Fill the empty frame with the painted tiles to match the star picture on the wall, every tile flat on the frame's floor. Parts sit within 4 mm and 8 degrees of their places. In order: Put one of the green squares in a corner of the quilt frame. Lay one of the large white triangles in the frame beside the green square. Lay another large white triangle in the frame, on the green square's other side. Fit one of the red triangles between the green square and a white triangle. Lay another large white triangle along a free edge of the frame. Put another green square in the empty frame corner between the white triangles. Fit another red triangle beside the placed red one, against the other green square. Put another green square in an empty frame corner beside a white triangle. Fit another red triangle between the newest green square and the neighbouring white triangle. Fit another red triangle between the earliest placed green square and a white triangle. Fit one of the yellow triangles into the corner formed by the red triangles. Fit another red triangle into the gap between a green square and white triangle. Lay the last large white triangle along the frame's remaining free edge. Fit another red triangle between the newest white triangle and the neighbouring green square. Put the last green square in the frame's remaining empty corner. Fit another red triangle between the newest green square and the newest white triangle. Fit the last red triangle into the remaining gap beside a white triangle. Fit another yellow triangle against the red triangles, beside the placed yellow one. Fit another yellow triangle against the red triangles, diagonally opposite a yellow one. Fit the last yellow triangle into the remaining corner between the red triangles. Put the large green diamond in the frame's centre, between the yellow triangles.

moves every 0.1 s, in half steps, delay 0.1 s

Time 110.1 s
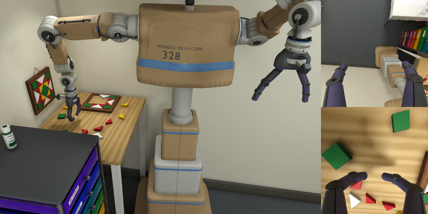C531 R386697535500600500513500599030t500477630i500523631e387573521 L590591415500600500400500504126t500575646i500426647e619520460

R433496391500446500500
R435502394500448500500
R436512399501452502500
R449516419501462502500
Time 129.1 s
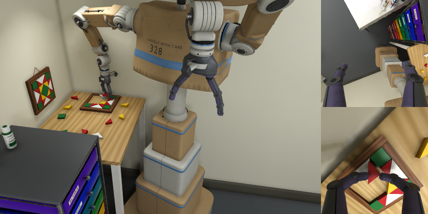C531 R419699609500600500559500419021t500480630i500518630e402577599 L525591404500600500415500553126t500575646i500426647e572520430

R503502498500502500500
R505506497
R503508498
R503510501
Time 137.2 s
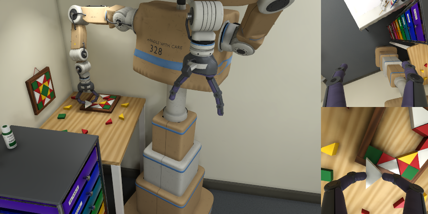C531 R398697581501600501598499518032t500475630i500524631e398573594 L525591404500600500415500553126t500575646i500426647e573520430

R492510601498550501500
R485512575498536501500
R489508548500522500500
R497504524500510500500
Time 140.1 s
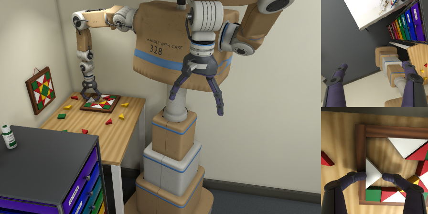C531 R396706601500600500599500484033t500475630i500524631e401580597 L525591404500600500415500553126t500575646i500426647e572520430

Rt500503499i500495498
Rt500500499i500499500
Rt500498500i500502500
Rt500497500i500503500
hold
Rt500499500
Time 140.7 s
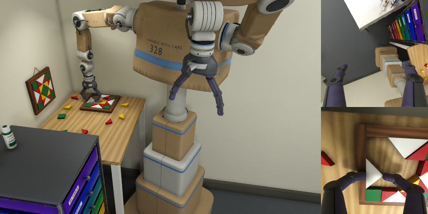C531 R396706601500600500599500484036t500473630i500525631e401580597 L525591404500600500415500553126t500575646i500426647e572520430

hold
hold
R503490501
R503478501
R503464493500498500500
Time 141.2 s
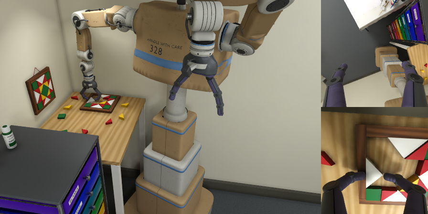C531 R396705601500600500599500484038t500472630i500527631e401579597 L525591404500600500415500553126t500575646i500426647e572520430

R506454480498494501500
R507458452498488501500
R510476421500482500500
R505492399499478498500
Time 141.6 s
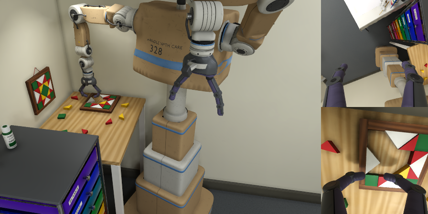C531 R397697594500600500600500490038t500472630i500527631e399571595 L525591404500600500415500553126t500575646i500426647e572520430

R496498388499474498500
R489498385500474500500
R485498383500474500500
R490496380500472500500
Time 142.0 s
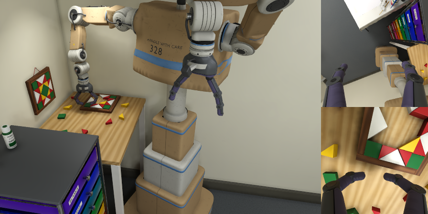C531 R395697570500600499600500509038t500472630i500527631e398575594 L525591404500600500415500553126t500575646i500426647e572520430

R499496383503472501500
R511498382503474501500
R524498384500474500500
R533506387500474500500e500574428
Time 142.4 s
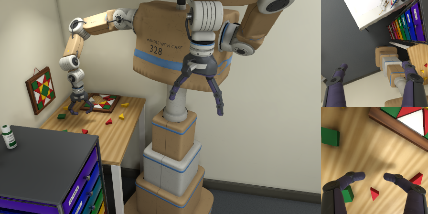C531 R396697544500600499596500528038t500472630i500527631e398590588 L525591404500600500415500553126t500575646i500426647e573520430

R542518396500474500500
R538520415501480502500
R529516442501486502500
R517508472500492500500
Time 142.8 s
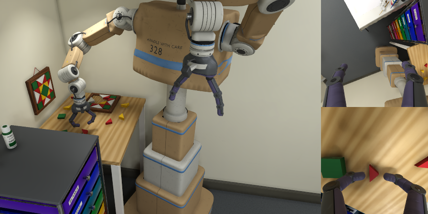C531 R403701524500600500590500544038t500472630i500527631e400604573 L525591404500600500415500553126t500575646i500426647e573520430

R508502490
hold
hold
hold
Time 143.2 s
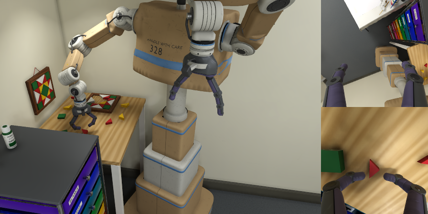C531 R404702522501600500589500546038t500472630i500527631e400606570 L525590404500600500415500553126t500575646i500426647e573520430

R503506501t500502499i500498499
R501514502t500504499i500495498
R502520503t500502500i500499500
R502518503t500502499i500497499
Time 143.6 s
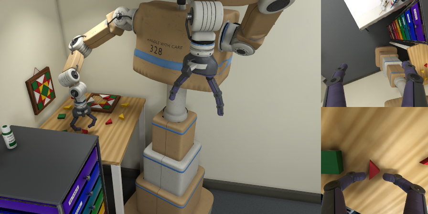C531 R404704522501600500589499546033t500475629i500524629e401607569 L525591404500600500415500553126t500575646i500426647e573520430

R503514501t500501501i500499501
R503508501t500501500i500498500
Rt500499501i500501501
Rt500501499i500497499
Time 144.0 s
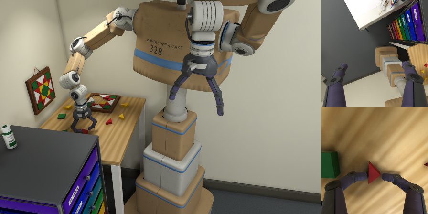C531 R404708522501600500589499546031t500476630i500523630e402609569 L525591404500600500415500553126t500575646i500426647e573520430

Rt500499500i500500501
Rt500501500
Rt500505501i500496501
Ri500495500
Rt500504500i500495500
Rt500503500i500495500
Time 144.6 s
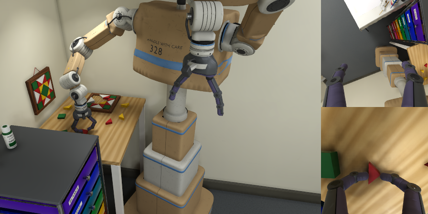C531 R404708522501600500589500546022t500480630i500519631e402609569 L525591404500600500415500553126t500575646i500426647e573520430

Rt500498499i500499499
Rt500500498i500495497
Rt500503498i500493496
Rt500505498i500493497
R503496501t500506498i500492497
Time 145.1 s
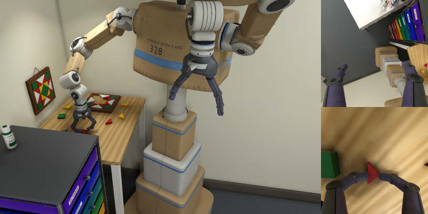C531 R404708522501600500589500546022t500479630i500517630e402609569 L525591404500600500415500553126t500575646i500426647e573520430

R503484501
R502470503
R495456515501508502500
R488452532501520502500
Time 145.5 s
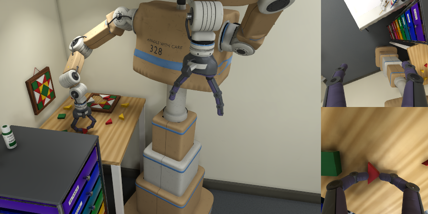C531 R404705522500600499589500546022t500480630i500517631e401608570 L525591404500600500415500553126t500575646i500426647e573520430

R475458564500538500500
R465472592499554498500
R465484614499566498500
R473494623500572500500
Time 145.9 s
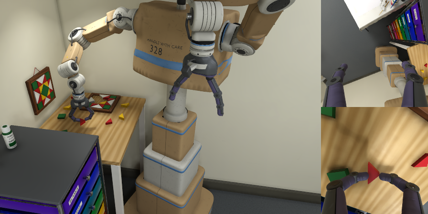C531 R399697534500600500598500522021t500480630i500517631e399598581 L525591404500600500415500553126t500575646i500426647e573520430

R484496628500572500500
R497496626500572500500
R512496627500572500500
R522496627500570500500
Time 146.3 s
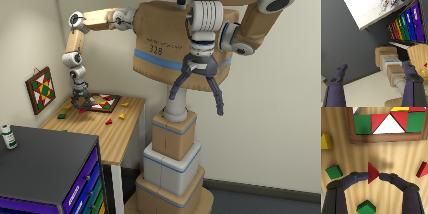C531 R394697561500600500595500469021t500480630i500517631e398581592 L525591404500600500415500553126t500575646i500426647e573520430

R521502623498568501500
R517508609498564501500
R508510581498548501500
R503508551498528501500
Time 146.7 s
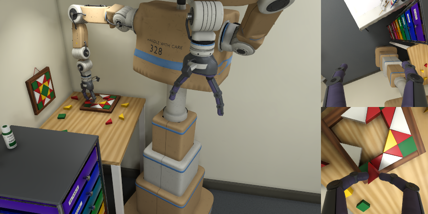C531 R398698586500600500568500427021t500480630i500517631e398572594 L525591404500600500415500553126t500575646i500426647e573520430

R501504523500512500500
hold
R503498501
hold
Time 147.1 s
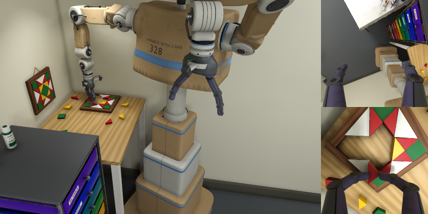C531 R398699593500600500558500419021t500480630i500517631e399573595 L525591404500600500415500553126t500575646i500426647e572520430

hold
R502500499
R503504498
R503508498
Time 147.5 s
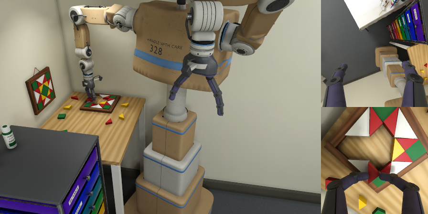C531 R398700593500600500558500419021t500480630i500517631e399573595 L525591404500600500415500553126t500575646i500426647e572520430

R504510499
R503510501
R503508501
R502508499
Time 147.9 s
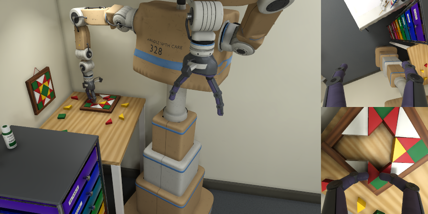C531 R398702593500600500558500419021t500480630i500517631e400576596 L525591404500600500415500553126t500575646i500426647e572520430

R499508498
R497504499
R498502501
hold
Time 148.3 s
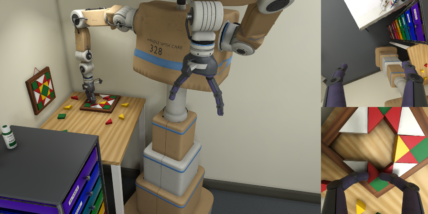C531 R397704592500600500558500419021t500480630i500517631e400578596 L525591404500600500415500553126t500575646i500426647e572520430

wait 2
Rt500503499i500495498
Rt500499500i500499500
Rt500498500i500502500
Rt500495500i500505500
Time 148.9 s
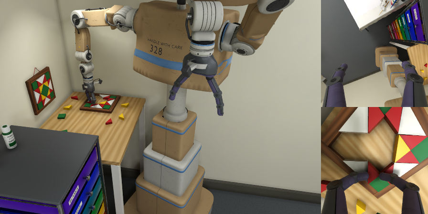C531 R397705593500600500558500419022t500480630i500517631e400578596 L525591404500600500415500553126t500575646i500426647e572520430

Rt500490501i500512500
Rt500493500i500510500
Ri500508500
Rt500500499i500505500
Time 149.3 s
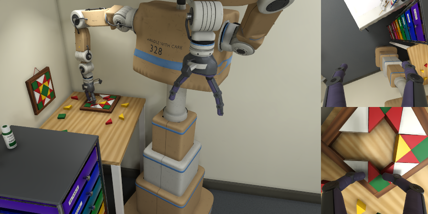C531 R397705593500600500558500419038t500471631i500526631e400578596 L525591404500600500415500553126t500575646i500426647e572520430

hold
hold
R503490501
R504478499
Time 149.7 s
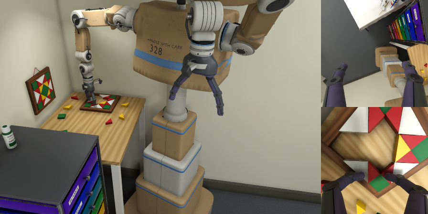C531 R397705593500600500558500419043t500471630i500530631e400578596 L525591404500600500415500553126t500575646i500426647e572520430

R497468495500504500500i500499500
R483460485500508500500i500498500
R461466463500518500500
R435482438500528500500
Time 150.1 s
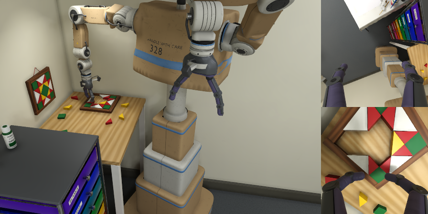C531 R395698590500600500555500416042t500471630i500529631e399573595 L525591404500600500415500553126t500575646i500426647e572520430

R411496420500538500500
R404500412500542500500
R403504411501542502500
R408514415501542502500
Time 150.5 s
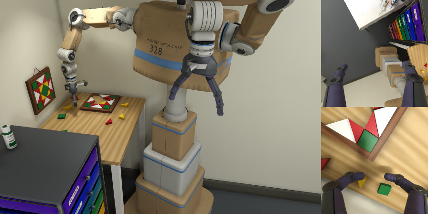C531 R375698573500600499530499405041t500471630i500529631e398578593 L524591404500600500415500553126t500575646i500426647e572520430

R427520429500534500500
R453516447500524500500
R477508472503512501500
hold
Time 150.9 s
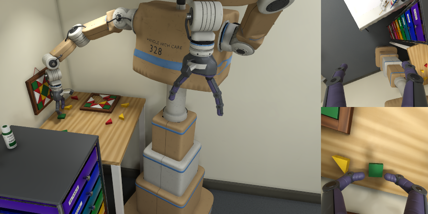C531 R361702559501600499508499400041t500471630i500529631e398596582 L524591404500600500415500553126t500575646i500426647e573520430

R501498502501500502500
hold
hold
hold
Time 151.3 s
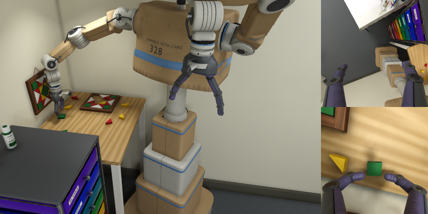C531 R361702559500600500507500400041t500471630i500529631e398598579 L525590404500600500415500553126t500575646i500426647e573520430

R504506499
R504516499
R503522501
R503522501
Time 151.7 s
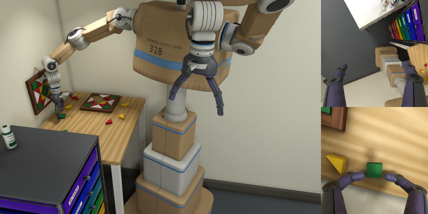C531 R361705559500600500507500400041t500471630i500529631e398599578 L525591404500600500415500553126t500575646i500426647e573520430

R503518501
R504510502
hold
hold
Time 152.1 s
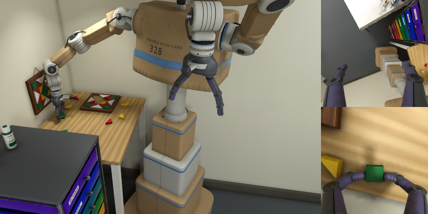C531 R361709559500600500507500400041t500471630i500529631e399603574 L525591404500600500415500553126t500575646i500426647e573520430

R503496501
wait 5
R504494502
hold
hold
